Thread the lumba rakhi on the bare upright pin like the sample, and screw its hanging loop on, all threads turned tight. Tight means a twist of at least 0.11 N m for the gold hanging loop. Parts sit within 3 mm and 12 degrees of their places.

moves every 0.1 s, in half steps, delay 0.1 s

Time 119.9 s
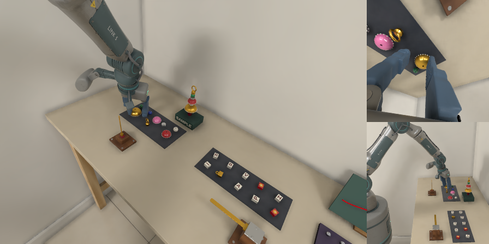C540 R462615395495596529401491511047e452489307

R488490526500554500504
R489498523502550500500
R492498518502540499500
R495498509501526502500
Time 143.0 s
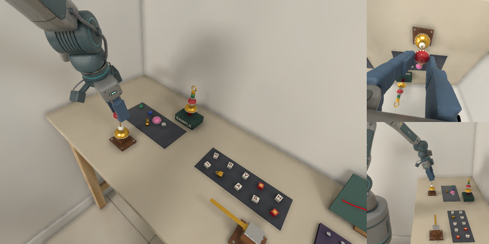C540 R460593365512595528432488572030e444470276

R501506499
hold
hold
hold
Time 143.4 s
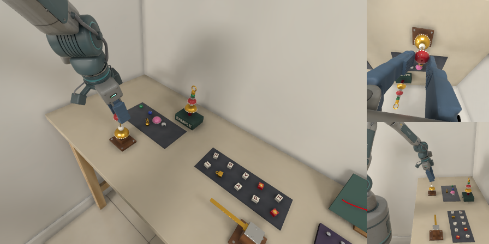C540 R460595365512595528432488572030e444470277

R500506497
R500518497
R500530497
R500534497
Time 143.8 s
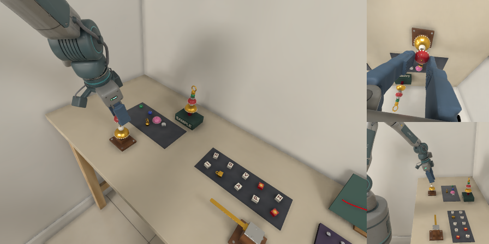C540 R460598365512595528432488572030e444471279

R500530497
R500522497500500500510
R500508497500500500507
hold
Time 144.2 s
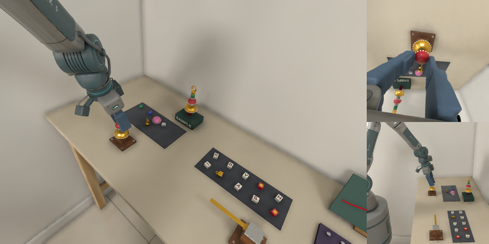C540 R460603365512595528432488572031e445473283

hold
R501498499
hold
hold
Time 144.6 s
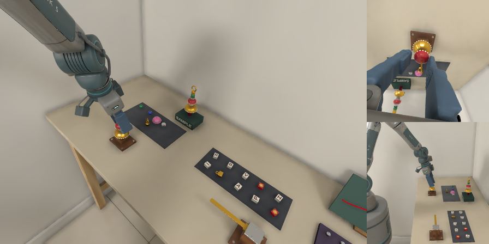C540 R460604365512595528432488572037e445473283

hold
R499484499
R497466500
R499444501500496500500
R506432503499490501500
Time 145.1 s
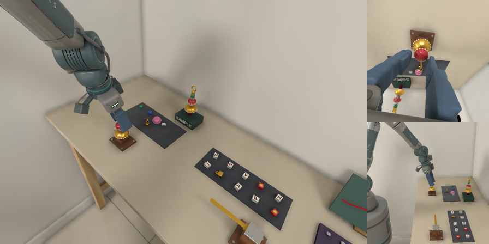C540 R460601365512595528432488572037e444472281

R523448510497474503500
R540470519494454506500
R548490524493442507497
R551508524493430508500
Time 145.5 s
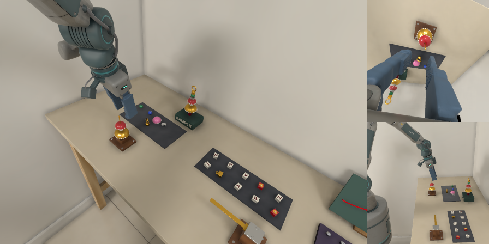C540 R465590369503596526417488554037e449471279

R551526523491422508496
R556544524487414505500
R560556526484404502500
R560562525484402499500
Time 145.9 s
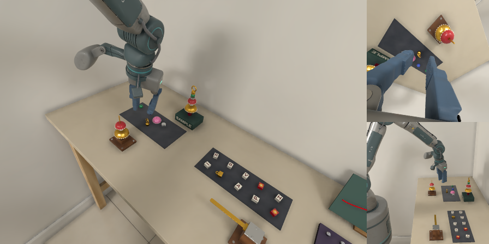C540 R477597374485598514401484500033e461482295

R558560522486406499500
R551552519488416497500
R544544515489430495500
R534532511493448493500
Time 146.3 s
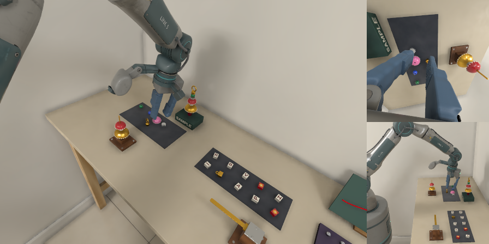C540 R489609379482598492421481441033e469498311

R525520508497466495500
R515510505499478496500
R508506503497486497500
R504504502
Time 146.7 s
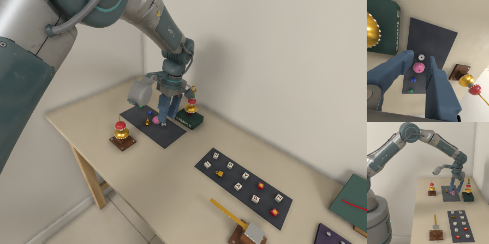C540 R493614381488598485437481424033e470503315

hold
hold
hold
hold
R498510494501500502495
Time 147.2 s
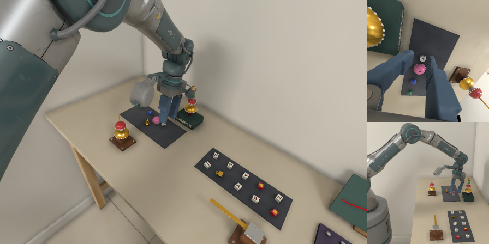C540 R494614382489598485438481424033e470503316

R496522491501500502492
R496528491
R496524495
R498518497
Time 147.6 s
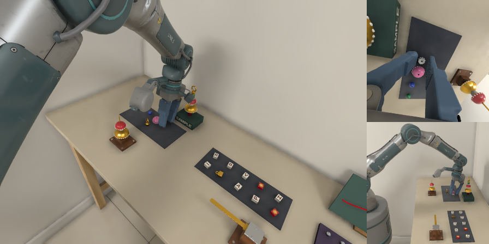C540 R493619380488598485438481424025e471504316

R498512497
R494504492
R489500486
R483502478498500501500
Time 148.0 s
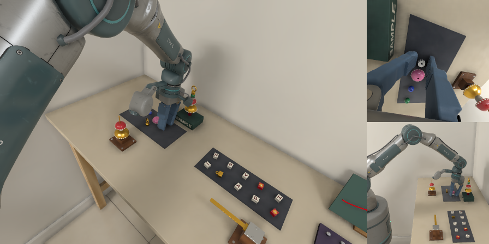C540 R493621380488598485438481424026e471505317

R481502474
R480502473
R478502471498500501497
R477502472498500501497
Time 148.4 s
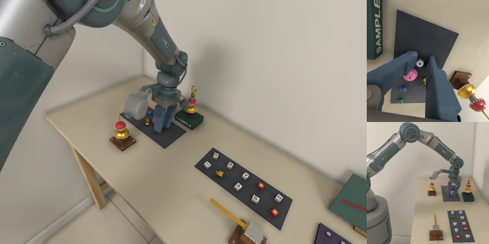C540 R489621375488598485438481423026e469500314

R477502472
R479498476
R478498474
R481500474
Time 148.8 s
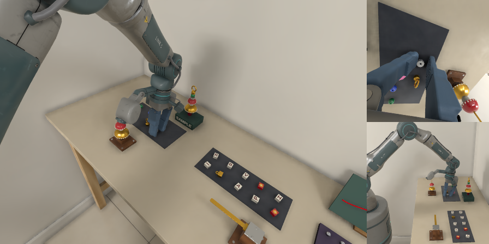C540 R485621370488598485439481423023e466497312

R481498474
R482498476
R486498481
R495496494
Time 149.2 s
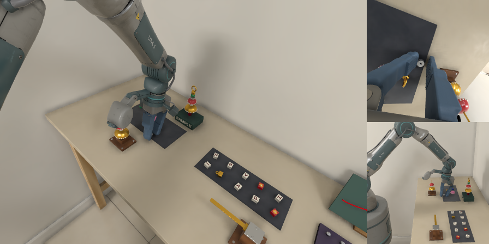C540 R481621366488598485439481423023e465494309

R504496505
R509494508
R506496505500500500494
R504500502
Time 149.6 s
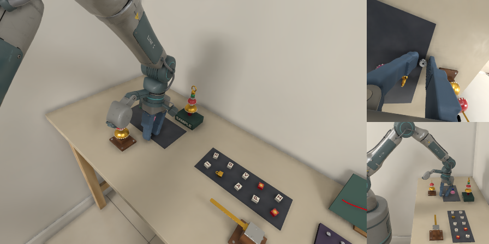C540 R482621366488598484439480424023e465495310

R500506500
hold
R498504497
hold
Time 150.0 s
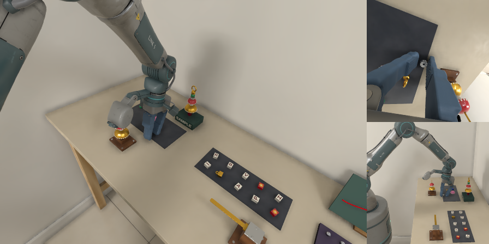C540 R482622367488598485438481424023e465495310

R500500497500500500496
R500500497
hold
hold
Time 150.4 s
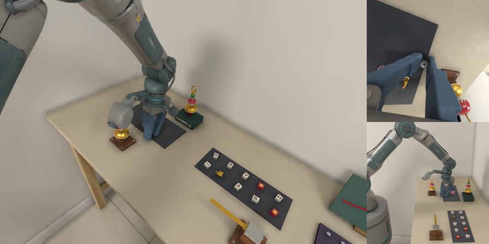C540 R482622367488598485439481424015e465495310

R500486497
R498468497
R496442498
R492424496500500500494
R486410495
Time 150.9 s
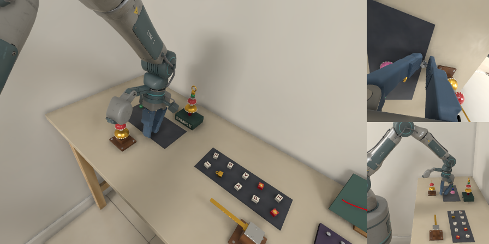C540 R481614367488598485438481424015e463491306

R478404491501500502494
R462410486
R444424479498500501500
R434450475
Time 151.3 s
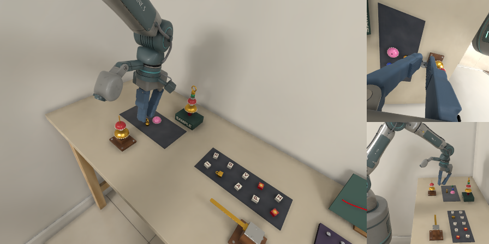C540 R477598365488598485438481424014e459484298

R434474475
R446490481
R462496486
R477498490
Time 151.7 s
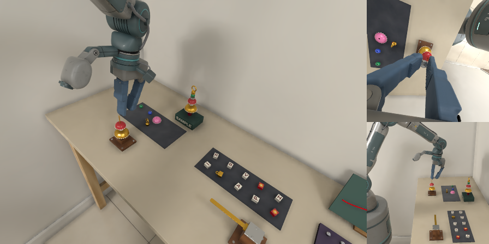C540 R463591360488598484438480424014e452478292

R488498494
hold
R499498496
hold
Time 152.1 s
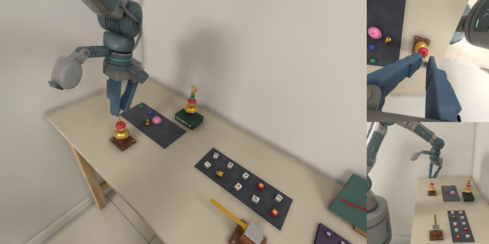C540 R460591360488598484438480424014e451478291

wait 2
R500498497
R502500493
R504502492
R504506492
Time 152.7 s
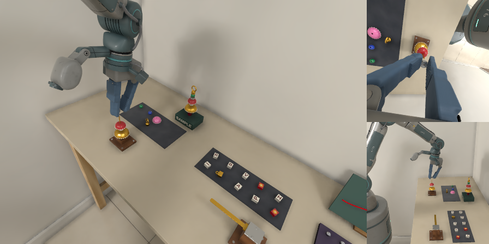C540 R460591359488598484439480424014e451477291

R504508492
R502508493
R502508496
R500508497
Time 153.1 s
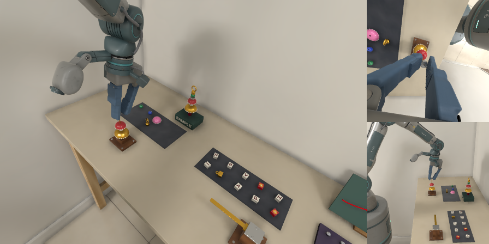C540 R461593358488598484439480424014e451478291

R500508497
R500508497
R500508497
R500508497
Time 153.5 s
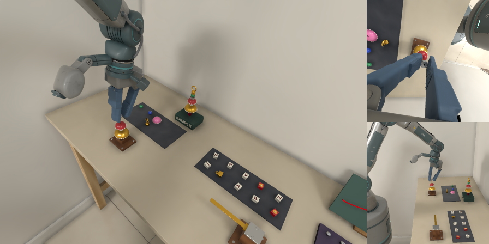C540 R461596358488598484439480424014e452478292

R500508497
R500508497
R499508498
R500508500
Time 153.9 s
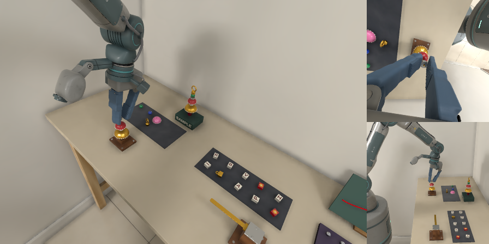C540 R461598358488598484439480424014e452479293

R502510499
R500508497
R500508497500500500510
R500504497500500500507
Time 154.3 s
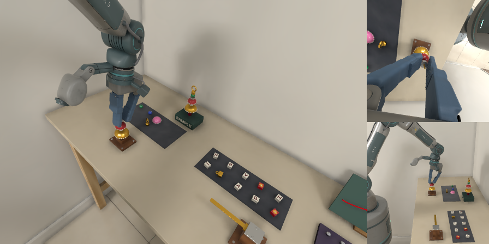C540 R461600358488598484439480424014e452480294

hold
hold
hold
hold
hold
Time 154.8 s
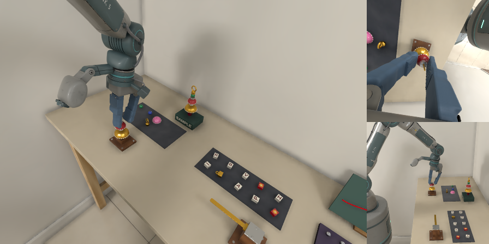C540 R461601358488598484439480424024e452480295

hold
hold
hold
R498484497
R498468497500502500500
